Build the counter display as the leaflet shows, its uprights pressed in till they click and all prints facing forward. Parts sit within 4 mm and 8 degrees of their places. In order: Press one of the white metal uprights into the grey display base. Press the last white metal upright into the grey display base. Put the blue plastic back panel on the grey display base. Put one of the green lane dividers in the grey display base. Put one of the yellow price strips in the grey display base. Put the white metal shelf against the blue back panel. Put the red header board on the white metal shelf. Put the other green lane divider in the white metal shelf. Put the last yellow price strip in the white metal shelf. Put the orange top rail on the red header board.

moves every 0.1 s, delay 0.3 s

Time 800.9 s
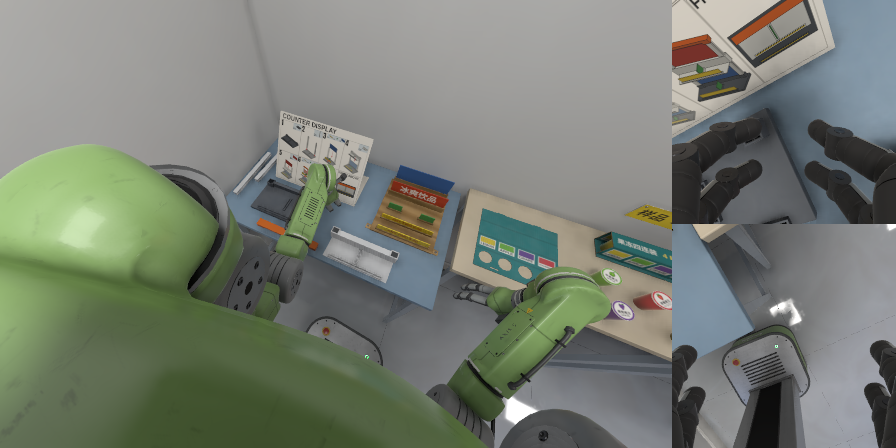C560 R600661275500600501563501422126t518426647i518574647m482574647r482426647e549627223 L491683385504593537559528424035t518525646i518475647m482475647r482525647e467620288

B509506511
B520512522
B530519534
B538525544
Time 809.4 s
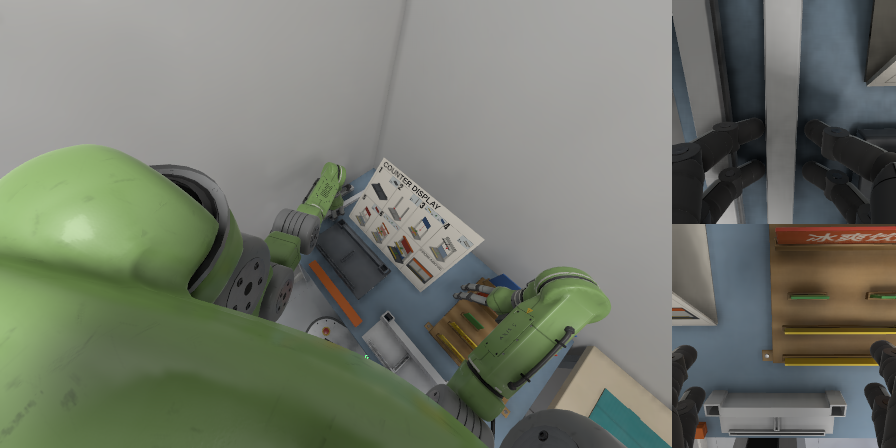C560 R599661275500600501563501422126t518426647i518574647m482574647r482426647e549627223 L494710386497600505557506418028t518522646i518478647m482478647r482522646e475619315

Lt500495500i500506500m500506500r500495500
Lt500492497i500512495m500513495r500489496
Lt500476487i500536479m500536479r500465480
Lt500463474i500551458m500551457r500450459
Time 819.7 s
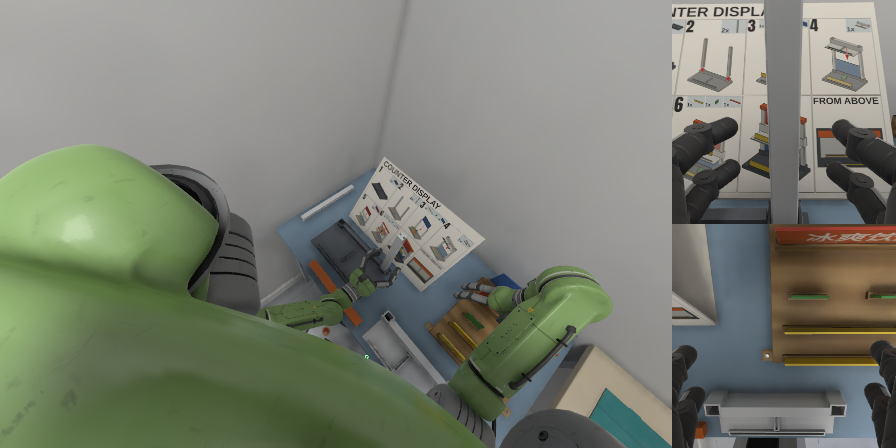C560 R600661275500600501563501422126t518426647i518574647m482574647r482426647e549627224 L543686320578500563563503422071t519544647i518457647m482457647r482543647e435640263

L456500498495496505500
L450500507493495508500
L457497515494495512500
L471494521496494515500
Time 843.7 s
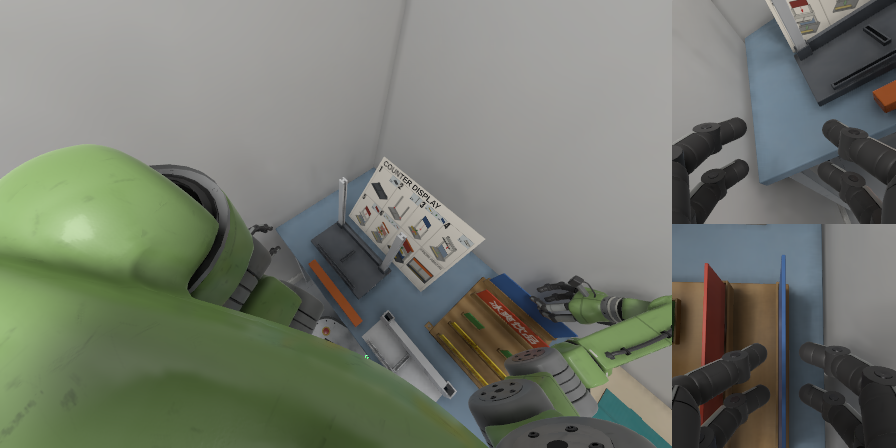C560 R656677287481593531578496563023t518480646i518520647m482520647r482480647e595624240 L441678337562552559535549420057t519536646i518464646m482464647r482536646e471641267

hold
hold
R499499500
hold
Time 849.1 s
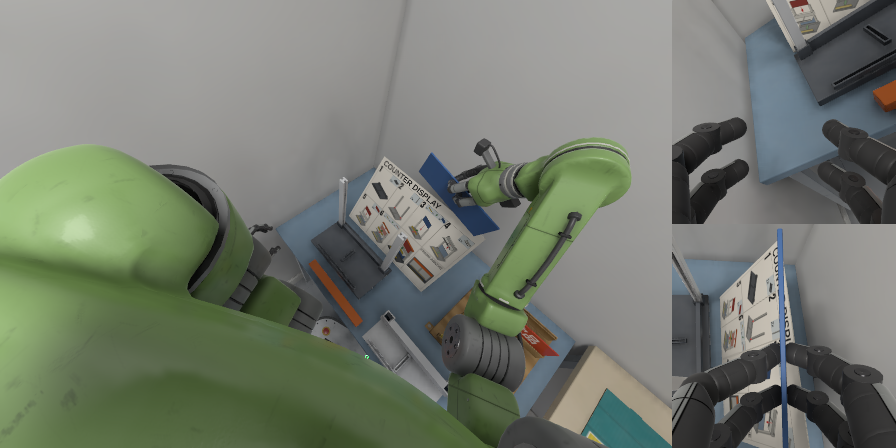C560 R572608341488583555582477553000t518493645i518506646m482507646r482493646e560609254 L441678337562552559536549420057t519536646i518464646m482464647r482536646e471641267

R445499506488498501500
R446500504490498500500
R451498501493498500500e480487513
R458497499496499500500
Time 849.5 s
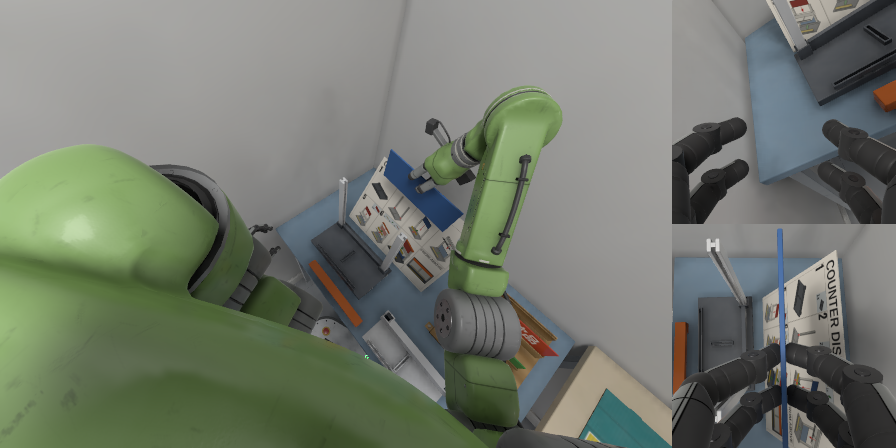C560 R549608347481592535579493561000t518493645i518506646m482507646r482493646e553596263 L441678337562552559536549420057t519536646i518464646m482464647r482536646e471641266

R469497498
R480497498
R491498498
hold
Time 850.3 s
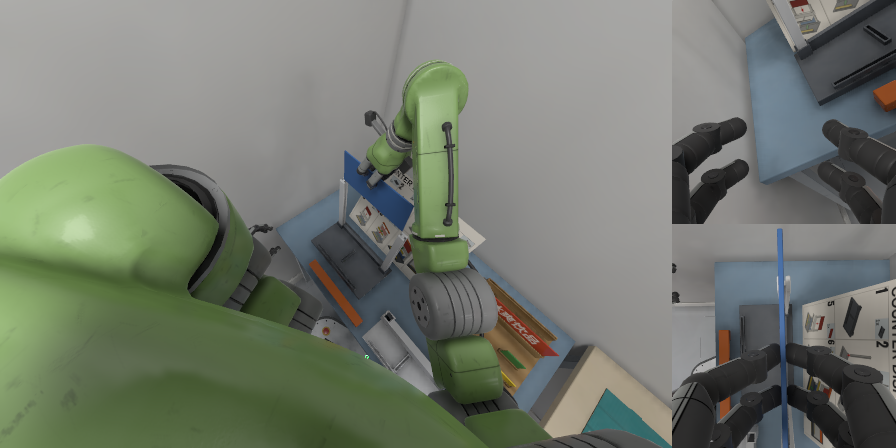C560 R522607348481595523578500563000t518493645i518506646m482507646r482493646e543589269 L442678337562552559536549420057t519536646i518464646m482464647r482536646e472641266

R501499497
R502499496
hold
hold
hold
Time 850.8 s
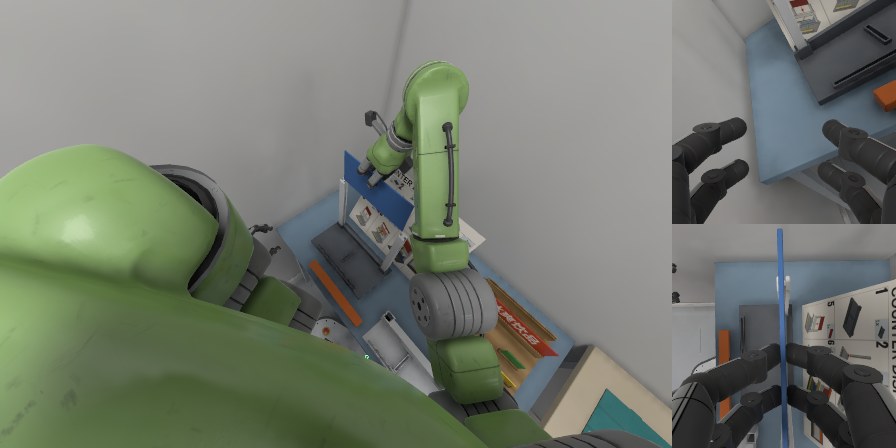C560 R522607348481595524578500563000t518493645i518506646m482507646r482493646e543589268 L441678337562552559536549420057t519536646i518464646m482464647r482536646e472641266

R501502499
R502504498
R502506498499501500500
R501506498
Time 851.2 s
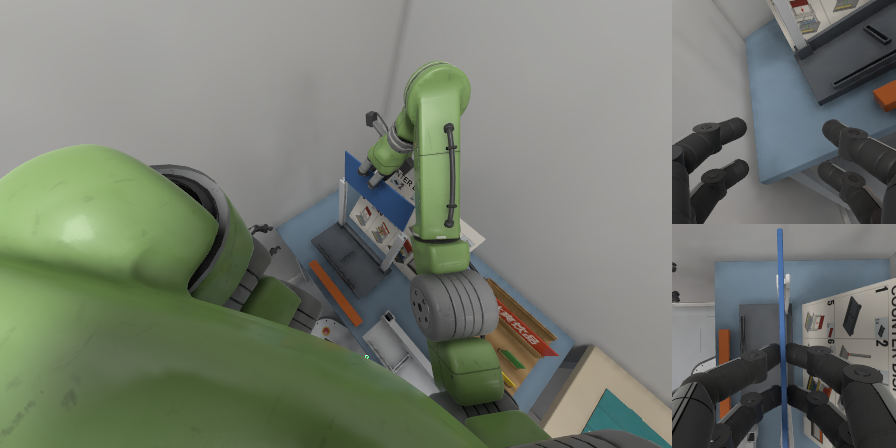C560 R523607347481595524578500563000t518493645i518506646m482507646r482493646e543589268 L441678337562552559536549420057t519536646i518464646m482464647r482536646e472641266

R500505500500500500500
R499503501
R498501501
R499500500
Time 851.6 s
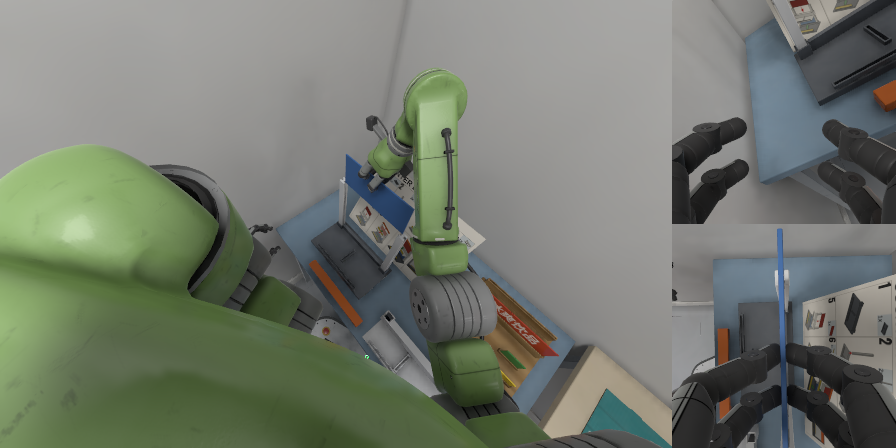C560 R523610347481596523578501562000t518493645i518506646m482507646r482493646e543591268 L441678337562552559536549420057t519536646i518464646m482464647r482536646e472641266

R500502498501500501500
R501503497502500502500
R502505496502500502500
R503507496502500501500
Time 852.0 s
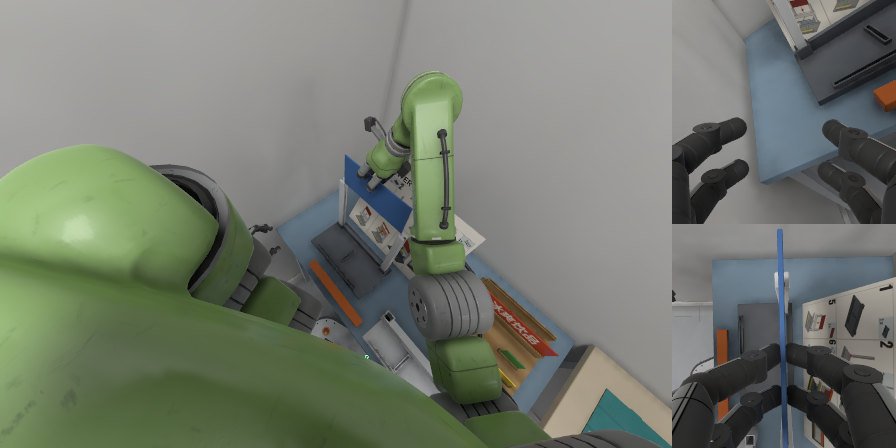C560 R522611348481595523578500562000t518493645i518506646m482507646r482493646e543591269 L441678337562552559536549420057t519536646i518464646m482464647r482536646e472641266

R502508496502500501500
R502507496
R501504497
hold
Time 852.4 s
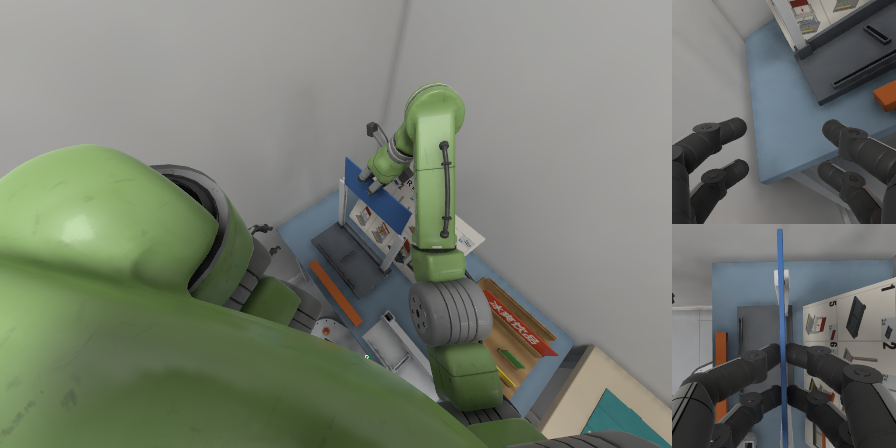C560 R523614347479594526578500562000t518493645i518506646m482507646r482493646e543595267 L441678337562552559536549420057t519536646i518464646m482464647r482536646e472641267

hold
hold
R501509498
R501520498e500518498 Le500499500
R501532498
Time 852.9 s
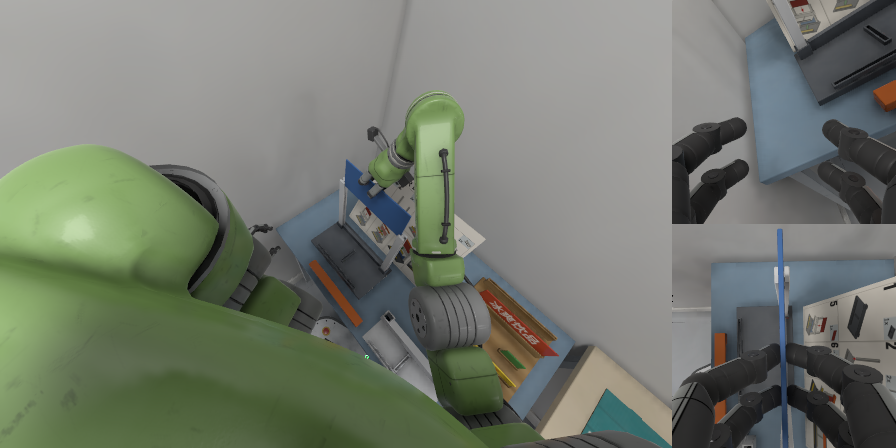C560 R523615347479594526578500562000t518493645i518506646m482507646r482493646e544597265 L441678337562552559536549420057t519536646i518464646m482464647r482536646e472641266

R500540498
R501547498
R501549498
R500549498
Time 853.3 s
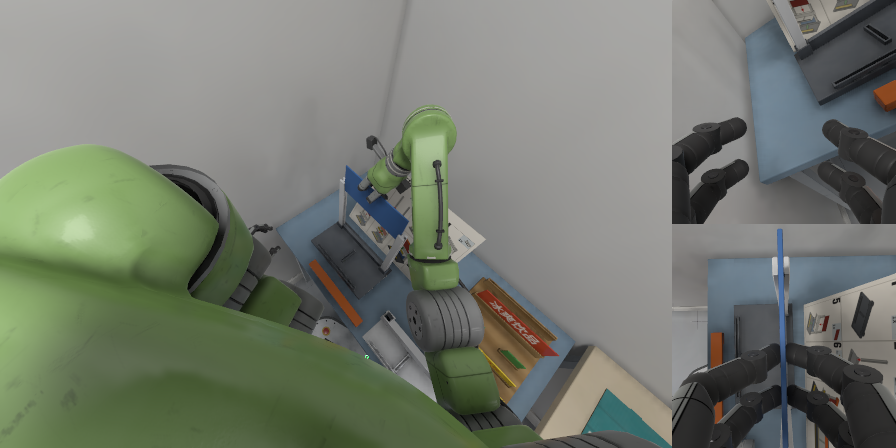C560 R523623347479594526578500562000t518493645i518506646m482507646r482493646e544603264 L441678337562552559535549420057t519536646i518464646m482464647r482536646e472641266

R500550498
R501550498
R501549498
R501545498e501521491 Le500499500
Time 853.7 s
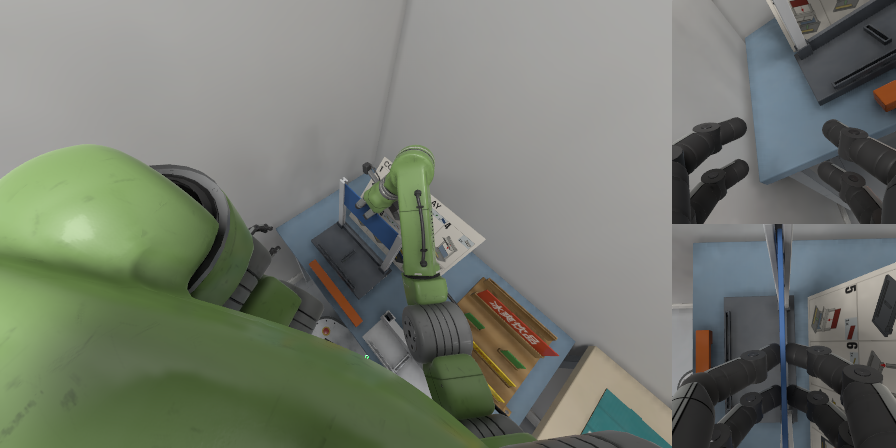C560 R523644347479594526578501562000t518493645i518506646m482507646r482493646e545615260 L441678337562552559536549420057t519536646i518464646m482464647r482536646e472641267

R500541498
R500530498
R500520498m500466477
R501513498
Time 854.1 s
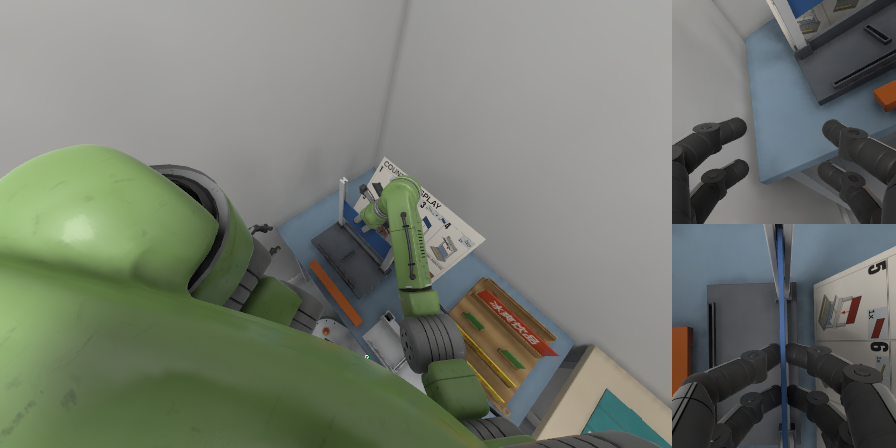C560 R523665347479594526578501562000t518493645i518506646m482507646r482493646e545623256 L441678337562552559536549420057t519536646i518464646m482464647r482536646e472640266

R501508499
R500504499
hold
hold
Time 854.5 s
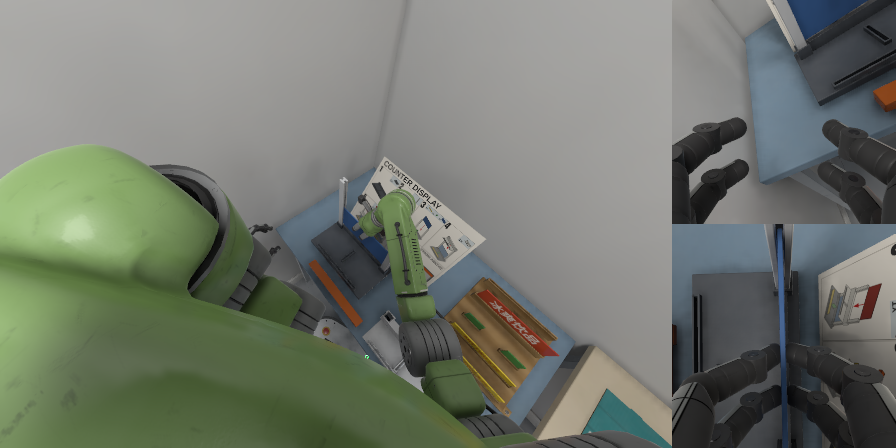C560 R523675347479594526578500562000t518493645i518506646m482507646r482493646e545627254 L441678337562552559536549420057t519536646i518464646m482464647r482536646e472640266

hold
Rt500513493i500480489m500481490r500520489
Rt500499500i500499500m500499500r500501500
Ri500501500m500501500r500499500
Rt500499500i500501500m500501500r500499500
Rt500499500i500501500m500501500r500499500
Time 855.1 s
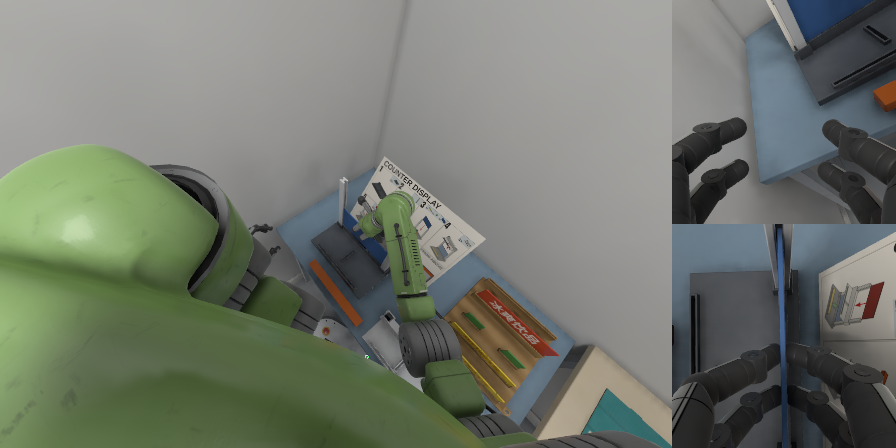C560 R523676347479594526578500562000t518493645i518507646m482507646r482493646e545627254 L441678337562552559536549420057t519536646i518464646m482464647r482536646e472640267

Rt500498500i500502500m500502500r500498500
Rt500491500i500510500m500510500r500491500
Rt500489500i500511500m500511500r500489500
Rt500492500r500492500
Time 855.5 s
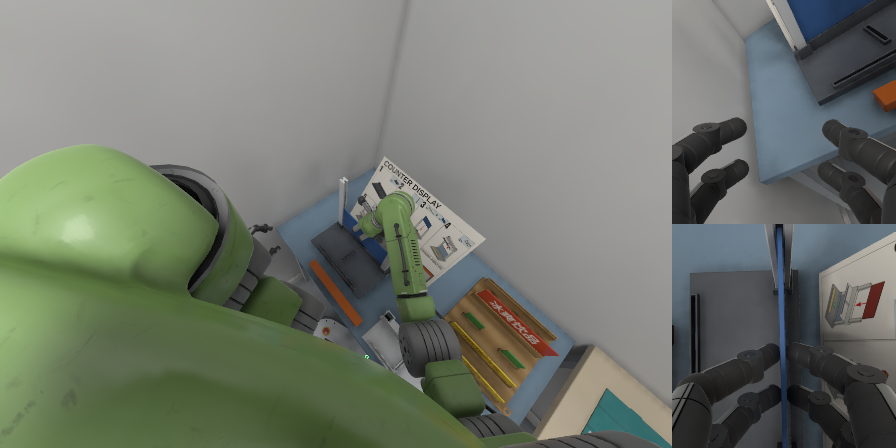C560 R523676347479594526578500562002t518490646i518509647m482509646r482491646e545627254 L441678337562552559536549420057t519536646i518464646m482464647r482536646e472640267

Ri500504500m500504500r500496500
hold
hold
R501495499
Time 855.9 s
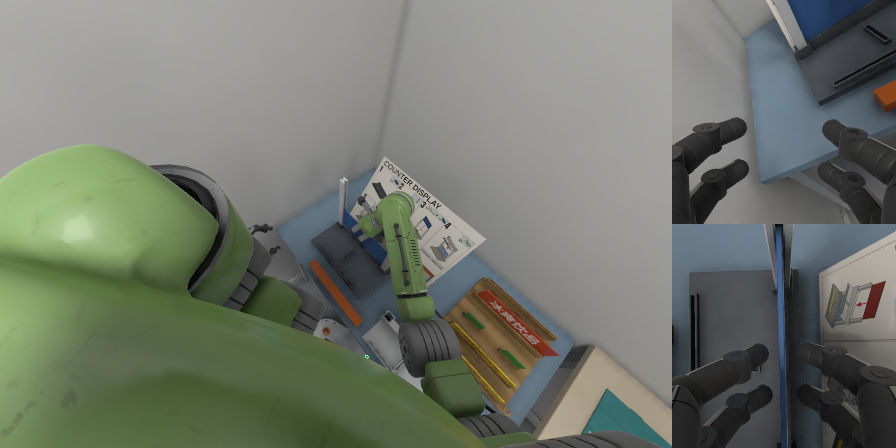C560 R523677347479594526578500562022t518480646i518519647m482519646r482481646e545627254 L441678337562552559536549420057t519536646i518464646m482464647r482536646e472640266

R501489499
R500480497
R498473495
R493473487497500498500
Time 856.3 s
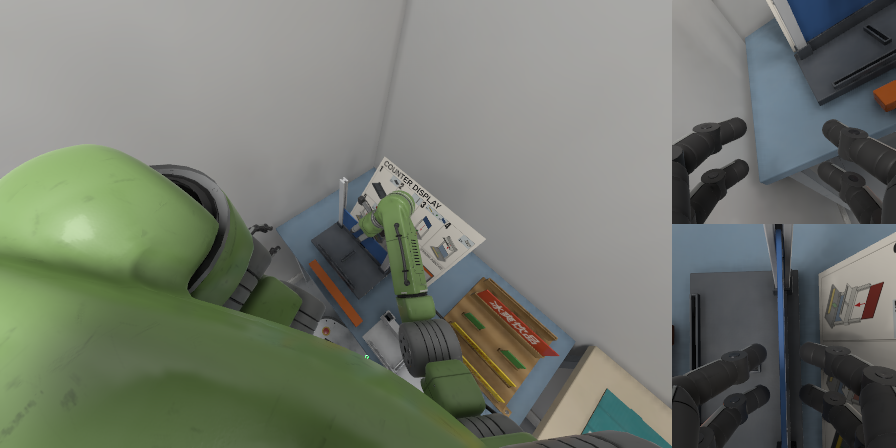C560 R524675347479594526578500562024t518480646i518520647m482520646r482480646e545627254 L441678337562552559536549420057t519536646i518464646m482464647r482536646e472640266

R487481475491501494500
R483492463488503492500
R482503454488504493500
R487512448490505496500
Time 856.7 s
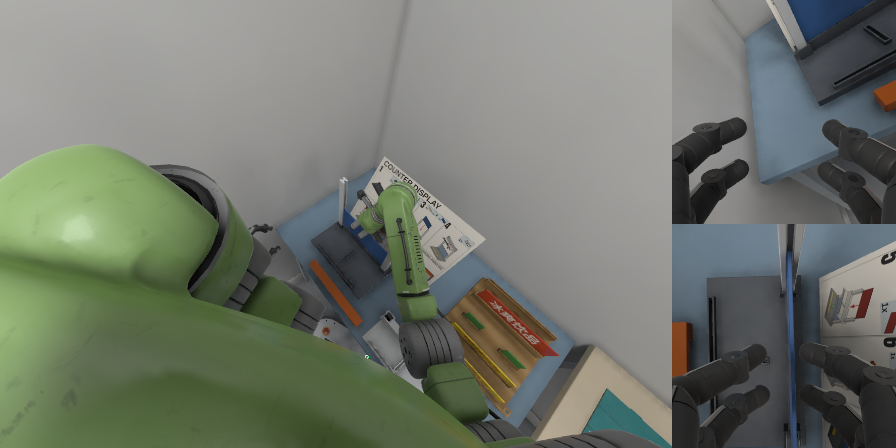C560 R522665343481595524578500562024t518480646i518520647m482520646r482480646e544624254 L441678337562552559536549420057t519536646i518464646m482464647r482536646e471640266

R495518447494506500500
R505523448497507504500e512516453 Le500499500
R515526451500508507500
R525527456503507506500
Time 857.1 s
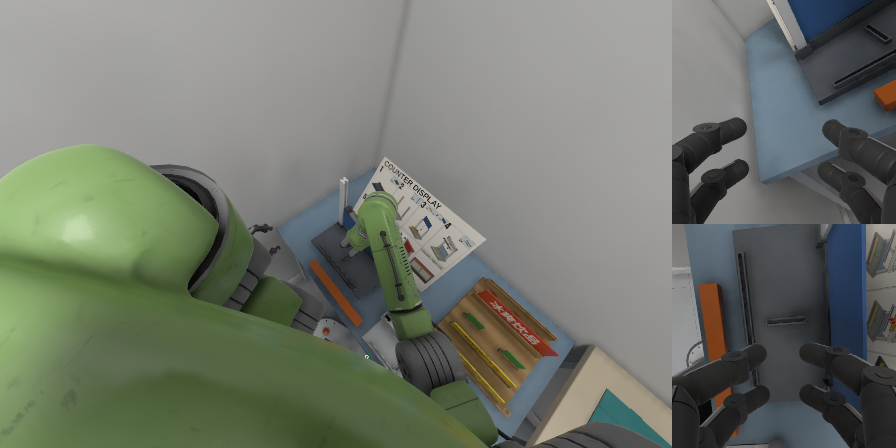C560 R516667324490599510582502557024t518480646i518520647m482520646r482480646e542622247 L442678337562552559536549420057t519536646i518464646m482464647r482536646e472640266

R533525463505506502500
R540522469505504497500
R544520475504502491500
R545517481503499486500
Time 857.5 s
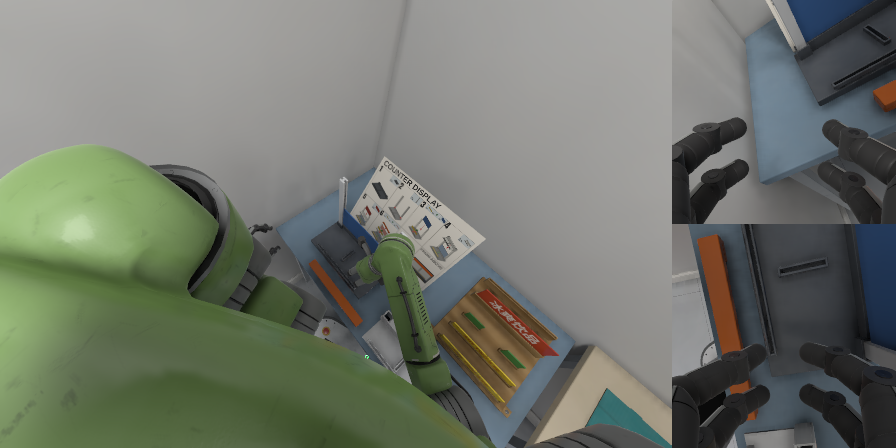C560 R523678305483598514587508548024t518480646i518520647m482520646r482480646e548628225 L441678338562552559535549420057t519536646i518464646m482464647r482536646e471640267

R543513486501497483500
R540509490498496482500
R537507492496496481500
R536506494493496481500
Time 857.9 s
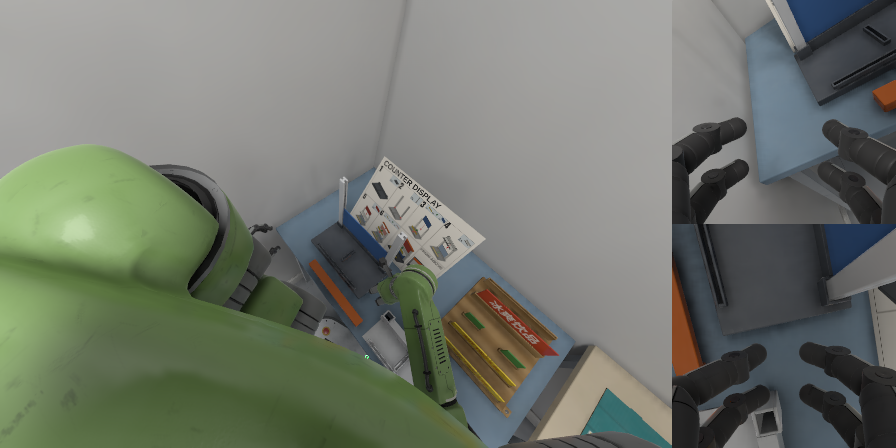C560 R542686296497598520588493547024t518480646i518520647m482520646r482480646e550629208 L441678338562552559536549420057t519536646i518464646m482464647r482536646e471640267

R535506494491496483500
R536505495489496485500
R538503495487497486500
R542502495485498488500
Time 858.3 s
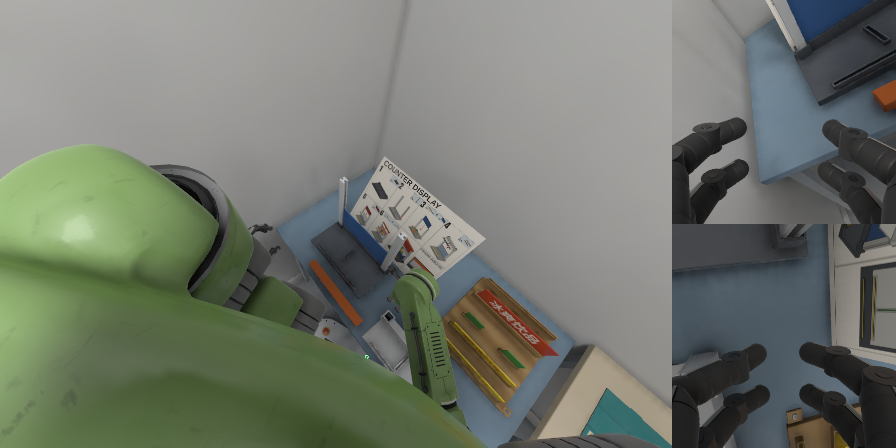C560 R558689292521597513581475553024t518480646i518520647m482520646r482480646e550630206 L441678338562552559536549420057t519536646i518464646m482464647r482536646e471640267

R545502494484500491500
R549501493483502495500
R552500491483503499500
R554498489485503503500e508504532 Le500499500
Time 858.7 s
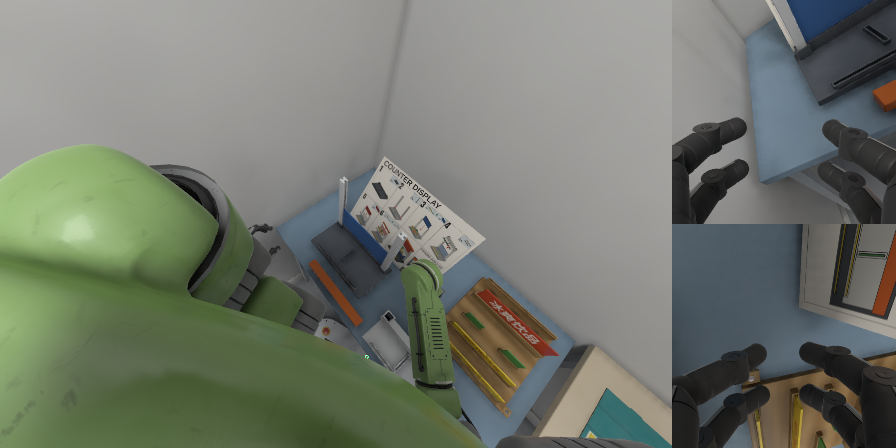C560 R576690289538592496574473562024t518480646i518520647m482520646r482480646e548631213 L441678338562552559536549420057t519536646i518464646m482464647r482536646e472640267

R554497486488503507500
R552498481493503508500
R549499475497502509500
R536507477499501507500
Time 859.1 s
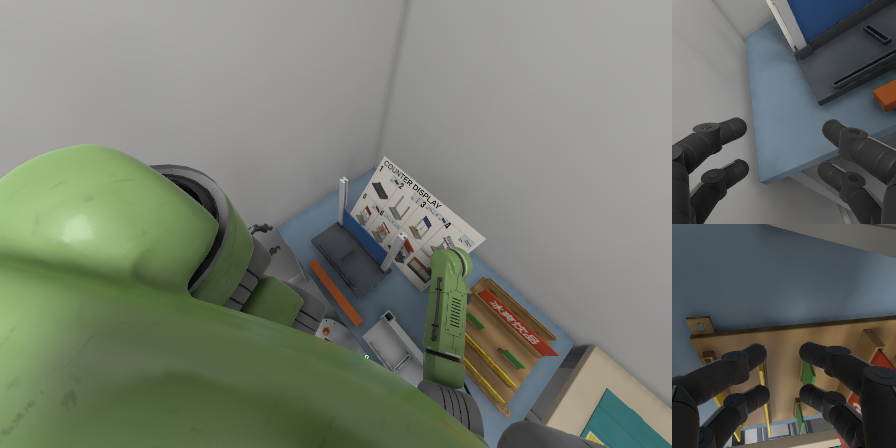C560 R597690284536589474576488563024t518480646i518520647m482520646r482480646e550632226 L442678337562552559536549420057t519536646i518464646m482464647r482536646e472640267

R519518486
R506524494
R500521498
R499514500
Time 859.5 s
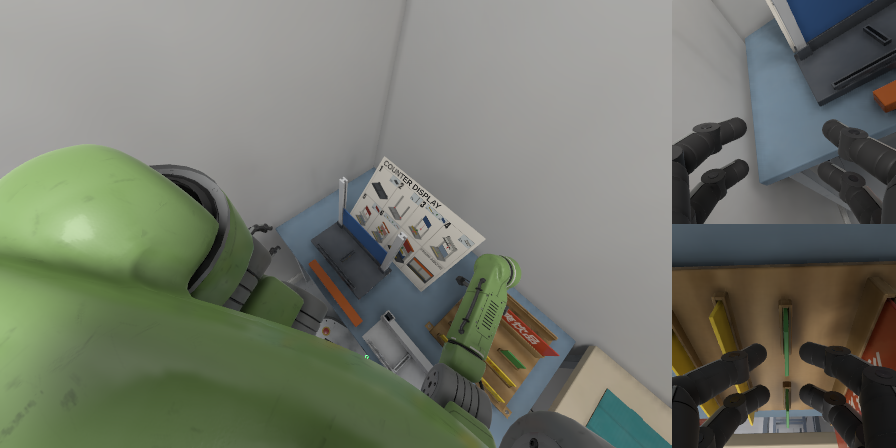C560 R614692275524592468579500562024t518480646i518520647m482520646r482480646e554633232 L441678337562552559536549420057t519536646i518464646m482464647r482536646e471640267

hold
R500501500500500500500
hold
hold
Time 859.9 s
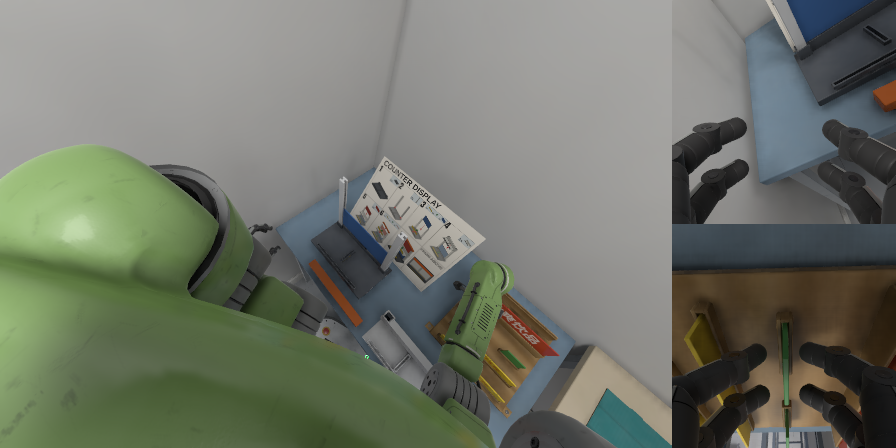C560 R615700274525591468579500562024t518480646i518520647m482520646r482480646e555635232 L441678337562552559536549420057t519536646i518464646m482464647r482536646e471639267

Rt500504500i500495500m500496500r500505500
hold
Ri500495500m500496500
Rt500504501i500495500m500496500r500505500
Ri500495500m500496500r500505500
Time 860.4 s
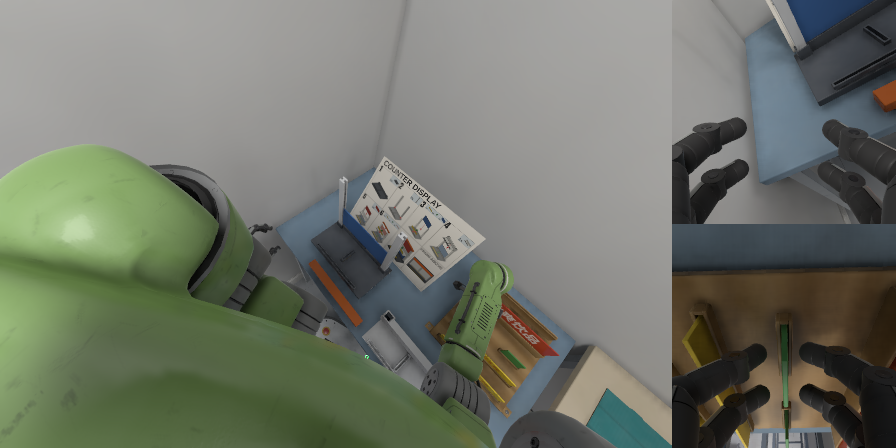C560 R615700275525591468579500562022t518481646i518519647m482519646r482481646e555635232 L441678337562552559536549420057t519536646i518464646m482464647r482536646e471640267

Rt500504500i500495500m500496500r500505500
Rt500505500i500495500m500496500r500505500
Rt500505500i500495500m500496500r500505500
Rt500505500i500495500m500496500r500505500
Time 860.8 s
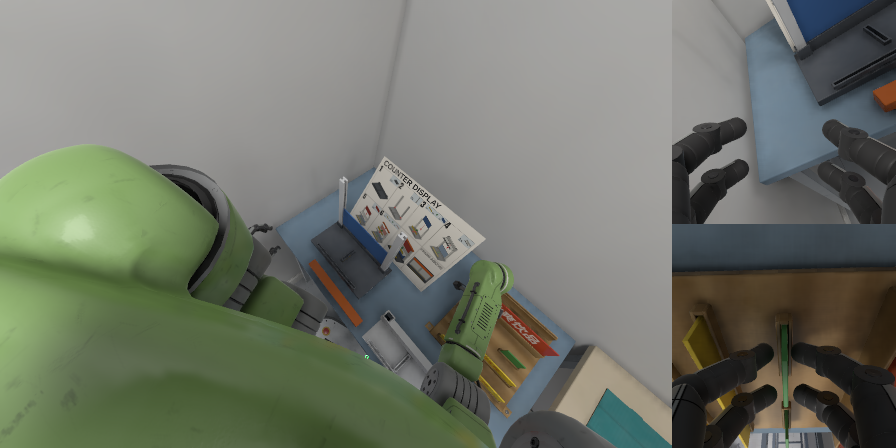C560 R615700275525591468579500562011t518486647i518513647m482514646r482487647e555635232 L441678337562552559536549420057t519536646i518464646m482464647r482536646e471640267

Rt500505500i500499499m500496500r500502500
R500496499t500501500i500497499m500499500
R500490499t500505497i500491496m500494497r500508496
R493484503500498499500t500508495i500484493m500487494r500514493
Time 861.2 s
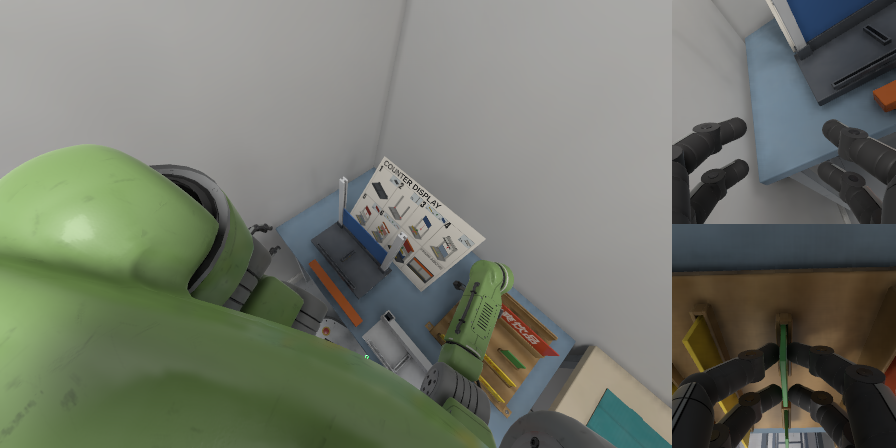C560 R615700275525591468579500562002t518491647i518509648m482510647r482492647e555635232 L441678337562552559536549420057t519536646i518464646m482464647r482536646e471640267

R481482509500495498500t500512494i500481491m500484492r500518491
R469484514500490496500r500516492
R460489517500486495500
R456493516501484494500
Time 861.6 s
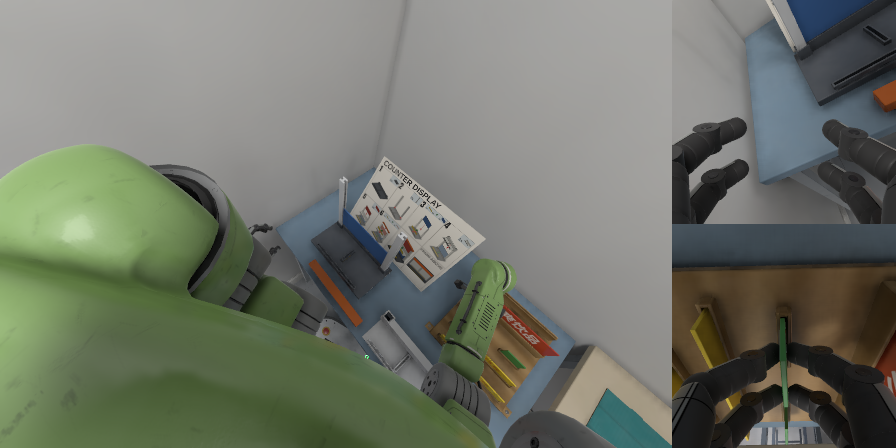C560 R614697275526591468578500563000t518492646i518508647m482509646r482493646e554634232 L441678337562552559535549420057t519536646i518464646m482464647r482536646e471640267

R457494514502483493500
R458496511502483494500
R459496509503483495500
R460496508504483496500
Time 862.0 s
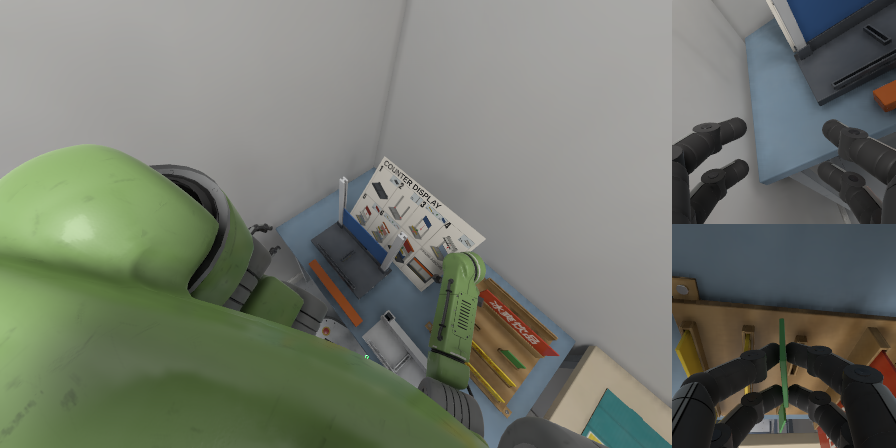C560 R599691282538589475565494576000t518493646i518507647m482508646r482494646e549633225 L441678337562552559536549420057t519536646i518464646m482464647r482536646e471640267

R461496507504482496500
R461495506504482497500
R461495506504482498500e509502487 Le500499500
R460494507504482499500
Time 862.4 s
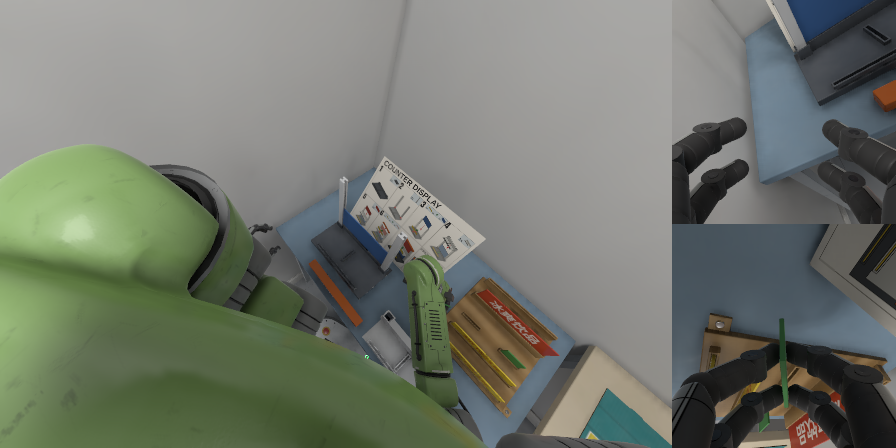C560 R582689287550586490543486589000t518493646i518507647m482508646r482494646e548633217 L441678337562552559536549420057t519536646i518464646m482464647r482536646e471640267

R458494507503482500500
R456493509501482501500
R454492512500482502500
R452492518497482502500
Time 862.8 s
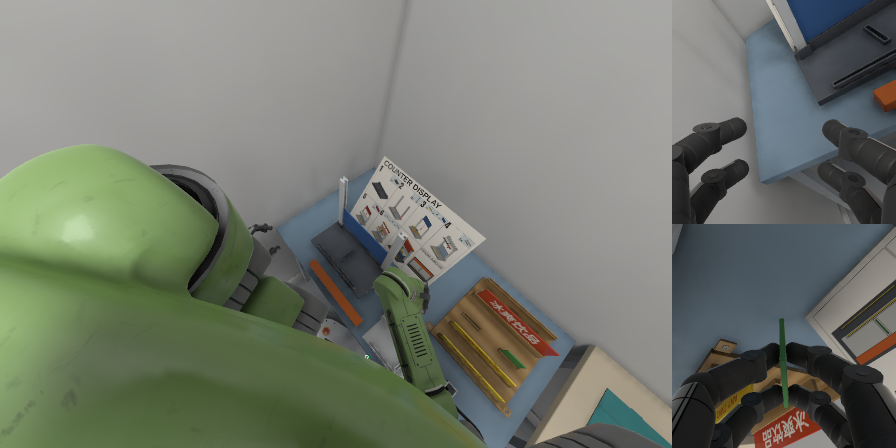C560 R565686291554584509517479596000t518493646i518507647m482508646r482494646e552633211 L441678338562552559536549420057t519536646i518464646m482464647r482536646e471639267

R453494524493484501500
R456496531491485499500
R460499537491485497500
R464503541492485496500
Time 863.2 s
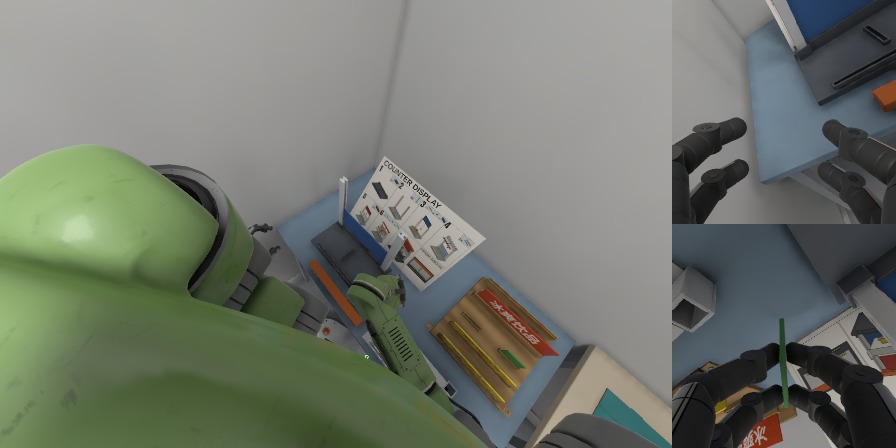C560 R546683296549584522492479597000t518493646i518507647m482508646r482494646e553632216 L441678338562552559536549420057t519536646i518464646m482464647r482536646e471639267

R468506542494484496500
R471509541496483497500
R474512537498482497500
R477514532499482498500
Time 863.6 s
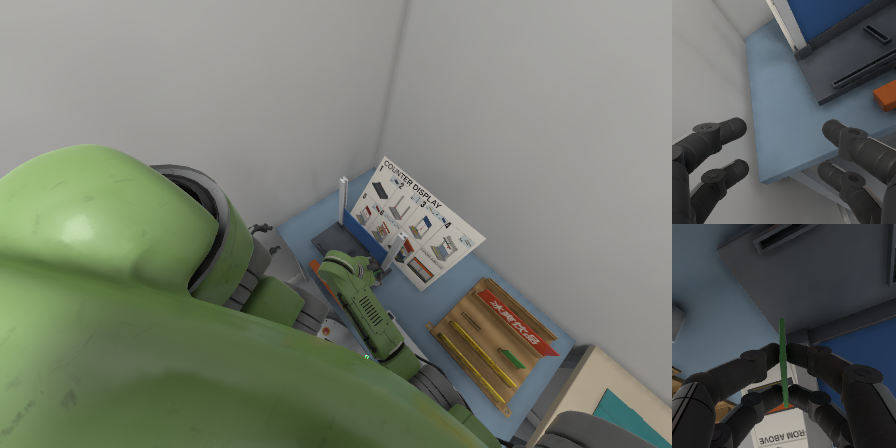C560 R528683311548585522470493595000t518493646i518507647m482508646r482494646e542632234 L442678337562552559536549420057t519536646i518464646m482464647r482536646e472639267

R480515525500484498500
R483513517501488499500
R487511510501493500500
R492507505
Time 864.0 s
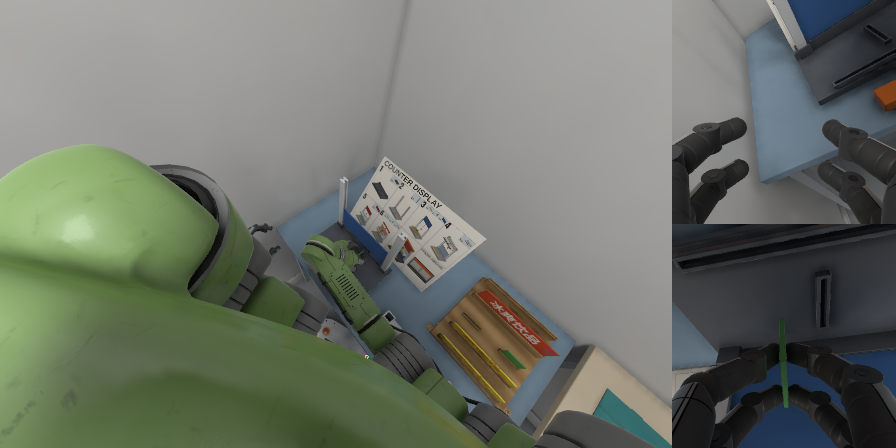C560 R517688327547584529447500585000t518493646i518507647m482508646r482494646e532631246 L442678337562552559536549420057t519536646i518464646m482464647r482536646e472639266

R497503501
hold
hold
R500499499
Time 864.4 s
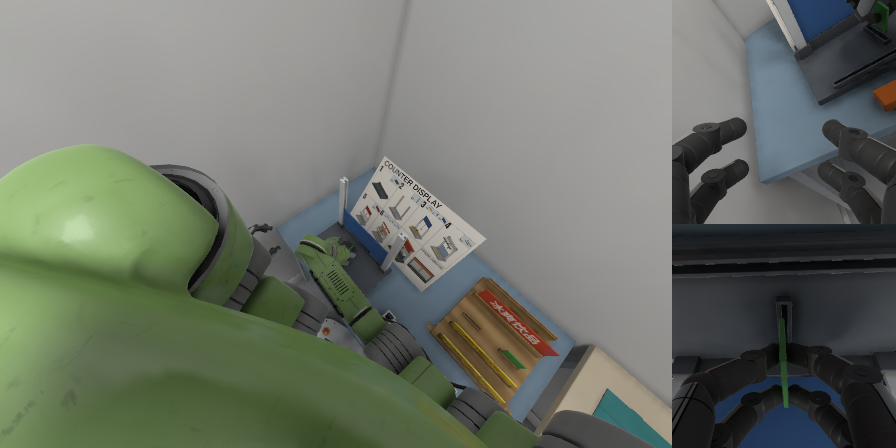C560 R511693333544583534438501579000t518493646i518507647m482508646r482494646e529630250 L442678337562552559536549420057t519536646i518464646m482464647r482536646e472639267

R501500499501500501500t500510496i500485493m500486494r500513494
R502502499502500503500t500509496i500486494m500488494r500512495
R502504499t500508496i500487494m500488495r500511495
R502505499i500488494m500489495
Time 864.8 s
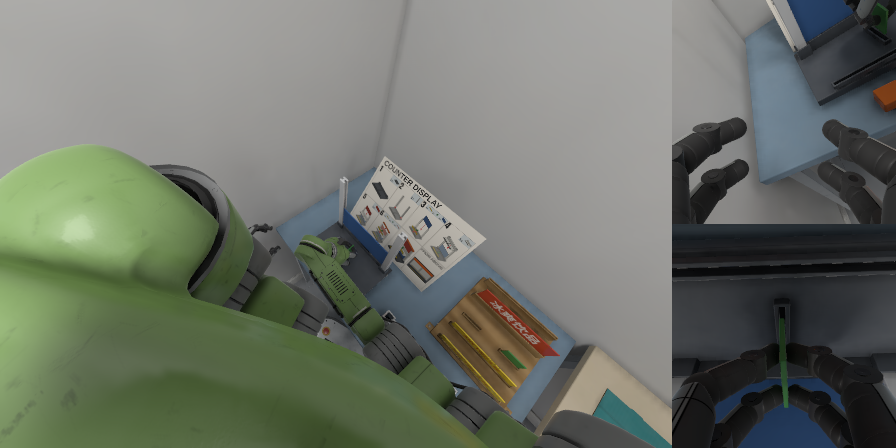C560 R510693333544583535438500578000t518493646i518507647m482508646r482494646e529631250 L442678337562552559536549420057t519536646i518464646m482464647r482536646e472639267

R501506499i500488495r500510496
R500506499t500507497m500490496
R500504498i500489495
R499501498
